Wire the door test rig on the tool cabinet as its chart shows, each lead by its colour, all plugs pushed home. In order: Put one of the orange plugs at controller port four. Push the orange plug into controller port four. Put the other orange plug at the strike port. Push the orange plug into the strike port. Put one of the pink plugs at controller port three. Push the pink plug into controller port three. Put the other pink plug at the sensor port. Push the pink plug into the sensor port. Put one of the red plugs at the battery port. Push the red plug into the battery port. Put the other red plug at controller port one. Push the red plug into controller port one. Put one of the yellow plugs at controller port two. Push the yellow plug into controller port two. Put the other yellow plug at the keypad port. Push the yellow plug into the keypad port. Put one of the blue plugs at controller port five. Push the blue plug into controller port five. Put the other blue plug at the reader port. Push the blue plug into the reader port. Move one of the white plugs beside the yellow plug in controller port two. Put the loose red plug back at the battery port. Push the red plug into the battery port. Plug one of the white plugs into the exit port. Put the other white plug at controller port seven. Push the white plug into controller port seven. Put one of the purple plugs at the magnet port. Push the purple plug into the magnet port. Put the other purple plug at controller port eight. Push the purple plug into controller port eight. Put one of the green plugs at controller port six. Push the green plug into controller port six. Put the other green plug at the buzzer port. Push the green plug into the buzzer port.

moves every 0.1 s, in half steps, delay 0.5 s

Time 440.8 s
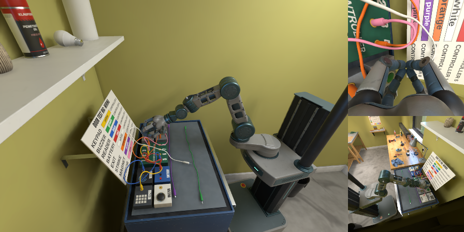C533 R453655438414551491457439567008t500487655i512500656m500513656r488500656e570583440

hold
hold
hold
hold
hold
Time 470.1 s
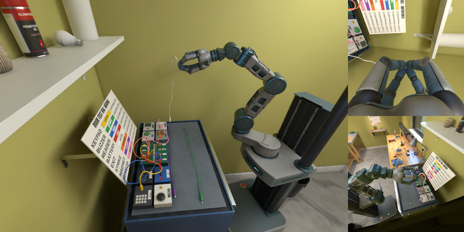C533 R509561467405529509486431571006t500487655i513500656m500512656r488500656e631581448

hold
hold
hold
hold
hold
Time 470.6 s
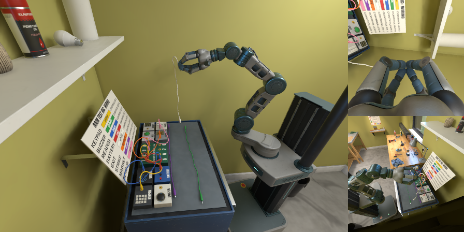C533 R509561467405529509486431571006t500487655i513500656m500512656r488500656e631581448

hold
hold
hold
hold
hold
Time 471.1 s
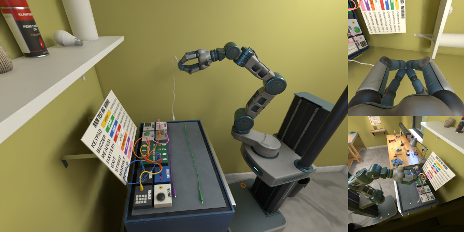C533 R509561467405529509486431571006t500487655i513500656m500512656r488500656e631581448

hold
hold
hold
hold
hold
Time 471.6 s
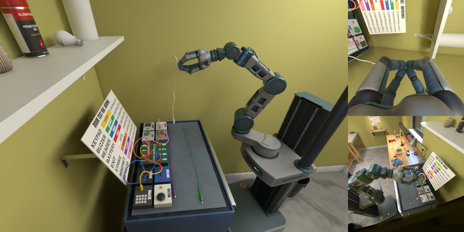C533 R509561467405529509486431571006t500487655i513500656m500512656r488500656e631581448

hold
hold
hold
hold
hold
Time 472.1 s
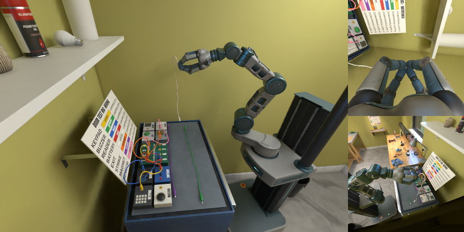C533 R509561467405529509486431571006t500487655i513500656m500512656r488500656e631581448

hold
hold
hold
hold
hold
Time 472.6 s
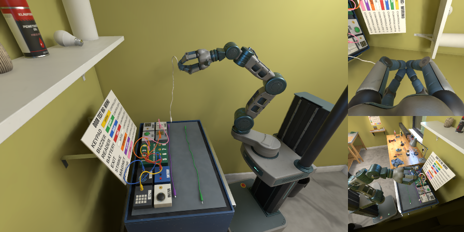C533 R509561467405529509486431571006t500487655i513500656m500512656r488500656e631581448

hold
hold
hold
hold
hold
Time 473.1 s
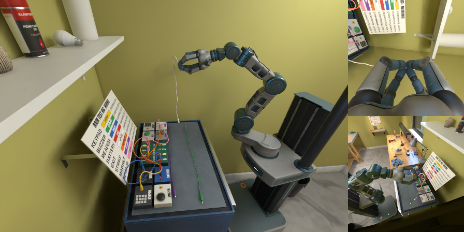C533 R509561467405529509486431571006t500487655i513500656m500512656r488500656e631581448

hold
hold
hold
hold
hold
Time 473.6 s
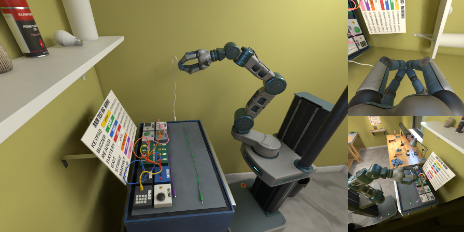C533 R509561467405529509486431571006t500487655i513500656m500512656r488500656e631581448

hold
hold
hold
hold
hold
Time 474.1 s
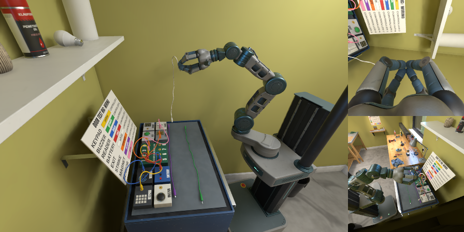C533 R509561467405529509486431571006t500487655i513500656m500512656r488500656e631581448

hold
hold
hold
hold
hold
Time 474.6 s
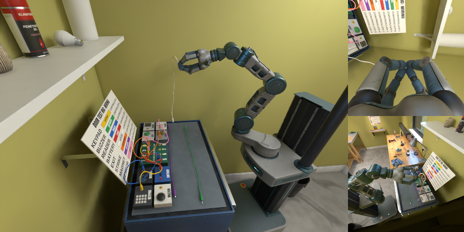C533 R509561467405529509486431571006t500487655i513500656m500512656r488500656e631581448

hold
hold
hold
hold
hold
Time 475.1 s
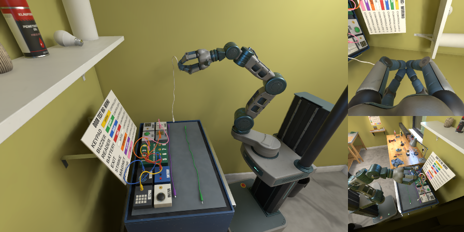C533 R509561467405529509486431571006t500487655i513500656m500512656r488500656e631581448

hold
hold
hold
hold
hold
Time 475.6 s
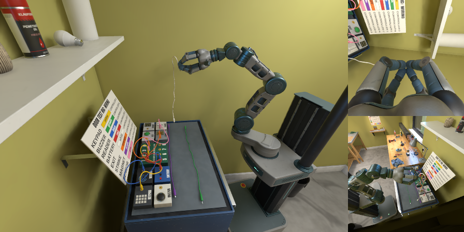C533 R509561467405529509486431571006t500487655i513500656m500512656r488500656e631581448

hold
hold
R502502499
R504506499
R510510499
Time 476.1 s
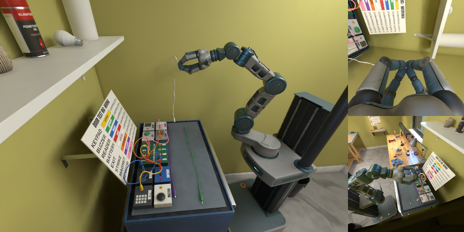C533 R509561467405529509486431571006t500487655i513500656m500512656r488500656e631581448

R514516498498500501500
R518520499498500499500
R520522498
R517524495499498498500
R516526491499498496500
R514530490
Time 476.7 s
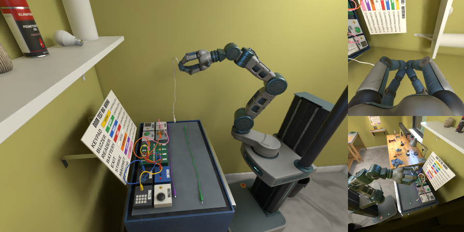C533 R510562467405529509486431571006t500487655i513500656m500512656r488500656e632581447

R510534485
R507536481499500498500
R505538480
R504540476497498497500
R503542472
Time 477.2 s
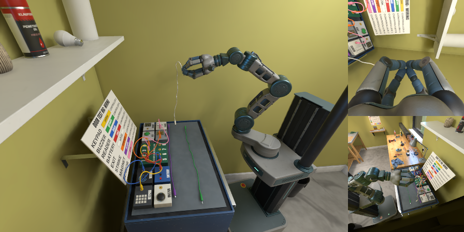C533 R515569466405530508484432572006t500487655i513500656m500512656r488500656e638584446

R501548466499500496500
R501552460500500494500
R499556452500498494500
R499558451498498494500
R496560449498498494500
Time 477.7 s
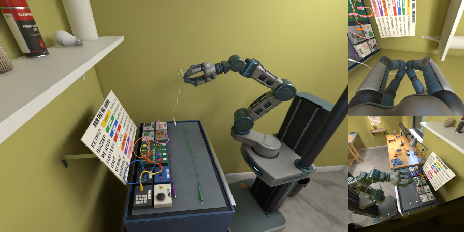C533 R517578461405532507483433572006t500487655i513500656m500512656r488500656e642588443

R496562449500500494500
R494564450500500494500
R488564451500498494500
R483566453500498494500
R477568455500500494500
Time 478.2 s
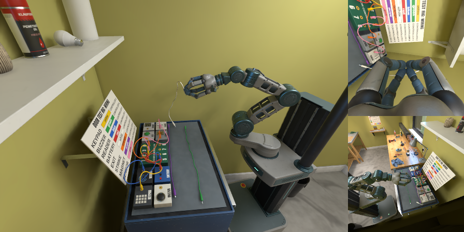C533 R517593450407536506480434573006t500487655i513500656m500512656r488500656e646593437

R472568454500500494500
R471566456500500494500
R476552467500500494500e471474450
R480536474e473476404
R486528479499498498500e468474384
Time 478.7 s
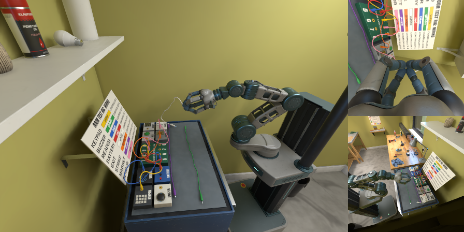C533 R515610437409540505475435572006t500487655i513500656m500512656r488500656e646595432

R487528483e466474410
R479532483e458470447
R465540479e448468484
R454542476
R450540479
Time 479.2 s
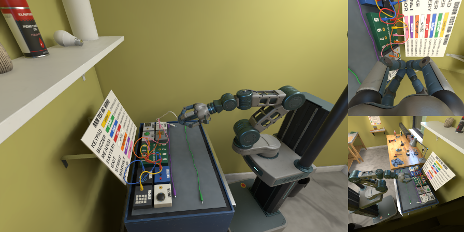C533 R508625427411545505472436572006t500487655i513500656m500512656r488500656e638589420

R449536481
R447536482
R448534484501500502500
R454530486
R466522489
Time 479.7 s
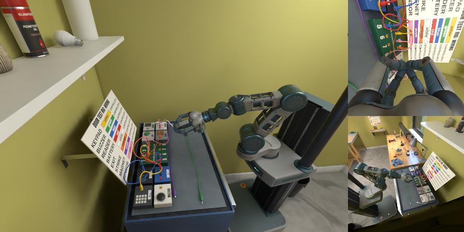C533 R501634421411545504471437572006t500487655i513500656m500512656r488500656e626580408

R477512492499500502500
R486506496
R495502497
hold
hold
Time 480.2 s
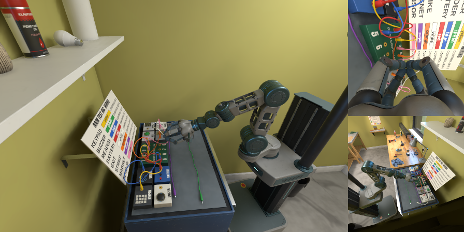C533 R488644417411545505471437572006t500487655i513500656m500512656r488500656e607576410

hold
R492508502
R484518502
R474530503
R469536502
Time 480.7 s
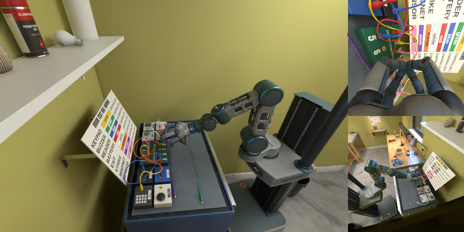C533 R484646415410544504472437572006t500487655i513500656m500512656r488500656e602576410

R473536501
R484532500
R492522500
R496514499
R498508501
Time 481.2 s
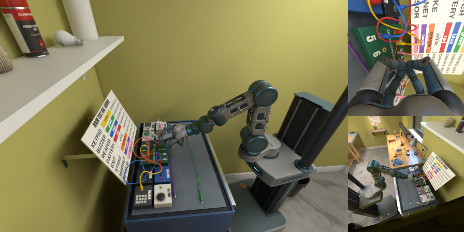C533 R480650415411544504472437572006t500487655i513500656m500512656r488500656e597577410

hold
hold
hold
hold
R502506499501500502500
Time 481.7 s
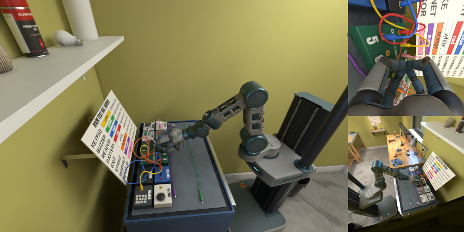C533 R477657416410544504472437572006t500487655i513500656m500512656r488500656e588578411

R504510499
R506512498
R506512498
R506512500
R504510501
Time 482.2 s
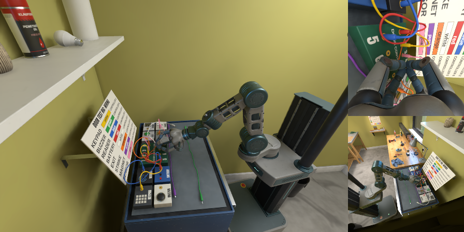C533 R477657416410544504472437572006t500487655i513500656m500512656r488500656e587578411

hold
hold
R502506499
R504508501
hold
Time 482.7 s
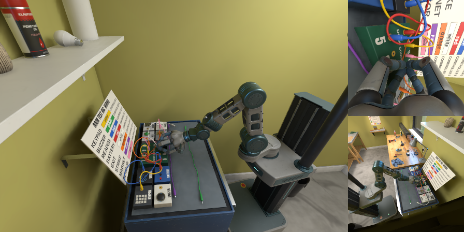C533 R478660415410543504473436572006t500487655i513500656m500512656r488500656e586579411

hold
hold
hold
hold
hold
R502504499
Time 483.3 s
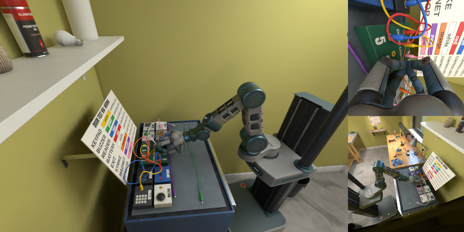C533 R478660416410542504473436572006t500487655i513500656m500512656r488500656e585579411

R500502500
hold
hold
hold
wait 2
Rt500496500i471500479m500472479r504500495
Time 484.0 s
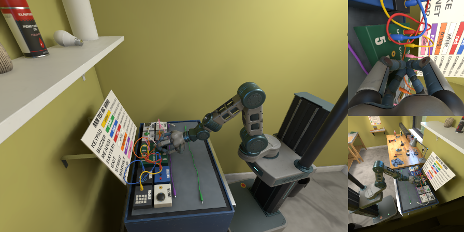C533 R478660416410543504473436572006t500487655i513500656m500512656r488500656e585579411

Rt500495500i474500482m500474482r493500500
Rt500493500
Rt500493501r493500500
Rt500499501r494500500
Rt500503500i478500486m500479486r498500500
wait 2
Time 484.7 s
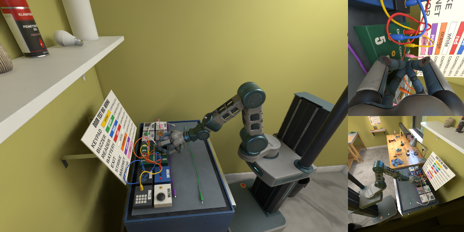C533 R478660416410543504473436572009t500484655i513500656m500512656r486500654e585579411

hold
hold
R502502499
R506500498499500498500
R510498497501500496500
R514496498500500494500
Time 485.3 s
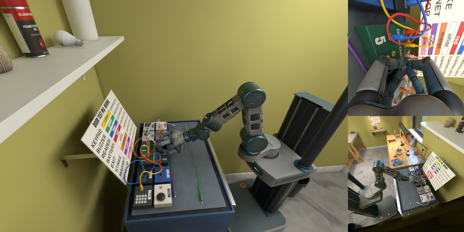C533 R478660416410543504473436572009t500484655i513500656m500512656r480500655e585579411

R516496500500500494500
R516498500498500494500
R514500498
R512500499499500496500
hold
hold
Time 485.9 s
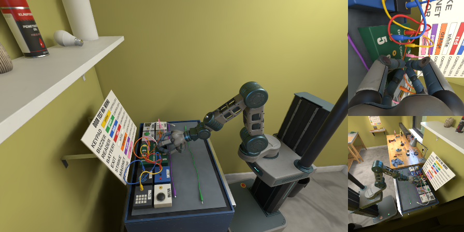C533 R480660415411545504471437572009t500484655i513500656m500512656r480500655e588578411

hold
Rt500506502r507500500
Rt500507502
Ri482500489r507500500
Rr507500500
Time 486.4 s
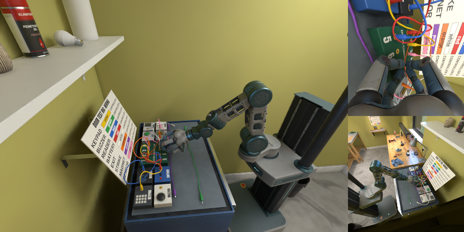C533 R483659415412548504469438572010t500484655i513500656m500512656r480500655e592577410

Rr507500500
Rr506500500
Rr503500501
hold
hold
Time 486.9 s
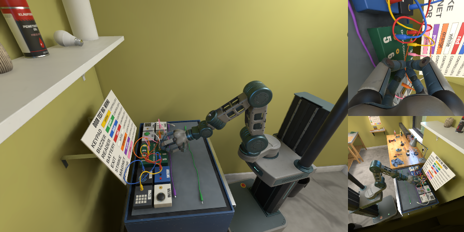C533 R483659415412548504469438572005t500489658i513500656m500512656r486500655e592577410

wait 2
R502502499
R502504499
R500506500
R500508500
R500510500
R502510499
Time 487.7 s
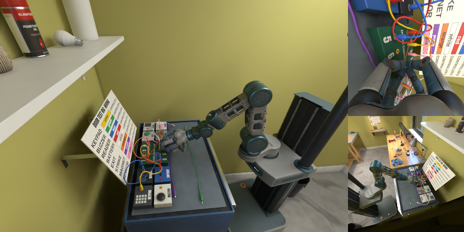C533 R483659415412548504469438572005t500489658i513500656m500512656r488500658e592577410

hold
R500506500
hold
hold
R500502500t500501500i491500495m500489494r501500500
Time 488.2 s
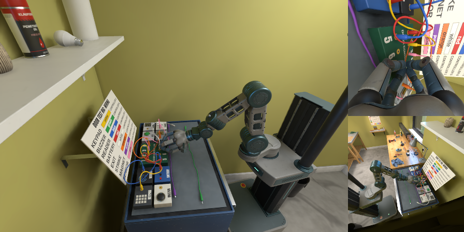C533 R483660415412548504470438572005t500489658i513500656m500512656r488500658e591578410

Rt500499500i500500501m500501500r499500500
Rt500498500i502500500m500502500r498500500
R500500500t500496500i504500500m500504500r496500500
R500494500t500489499i512500500m500511500r489500499
R502488499t500488499i512500501m500511501r488500499
R500488500500500492500t500491499i507500501m500507501r491500499
R494490502500500479500
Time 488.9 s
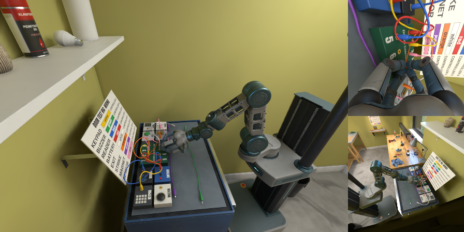C533 R483661415412548504469438572006t500488659i513500656m500513656r488500659e590578410

R488490501499500465500t500499500m500501501r499500500
R485492500498500455500
R482494501496500447500
R478498502495500445500
R480504503497500451500
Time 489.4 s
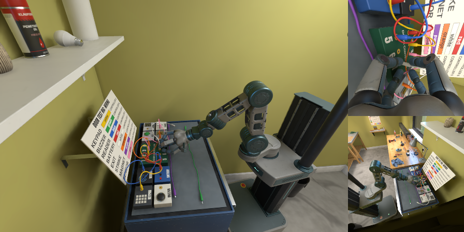C533 R483659415414550504468439572029t500476658i524500657m500524657r476500658e592577410

R486506502497500461500
R494504500498500478500
hold
hold
hold
